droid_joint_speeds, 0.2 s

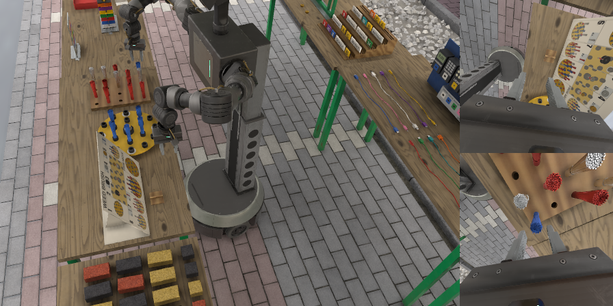R joints 106 90 -124 114 -74 -7 48, 309 -564 957, 0 0 -100, 91 -42 0, 42. L joints 129 45 -128 129 -67 16 -113, 420 319 1124, 0 0 -100, 98 -19 0, 42. Torso joints 834. Base. Camera 703 1362 2343, -31 -58 -75, -90 43 4

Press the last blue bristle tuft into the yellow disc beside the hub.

[-0.19, -0.06, -0.13, -0.10, 0.31, -0.07, -0.08, 0.62, 0.00, -0.01, 0.00, 0.00, 0.00, 0.00, 0.01, 0.62, -0.001, 0.000, 0.000, 0.00]
